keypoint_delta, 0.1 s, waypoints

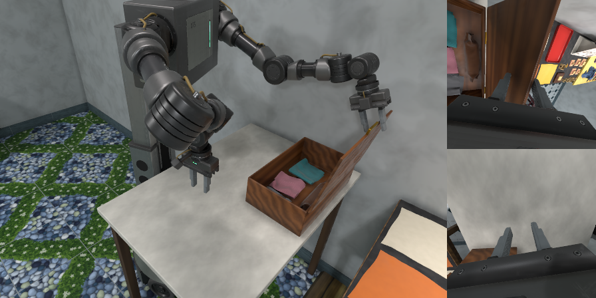R -52 630 697, 0 100 0, -83 0 55, 40. L 525 468 829, 34 88 -33, 64 -47 -61, 44. Base. Camera 822, 2 57 82, 100 -4 0

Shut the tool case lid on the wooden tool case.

R499500500499499502507500498 L493499507496503504504497496 B500500500
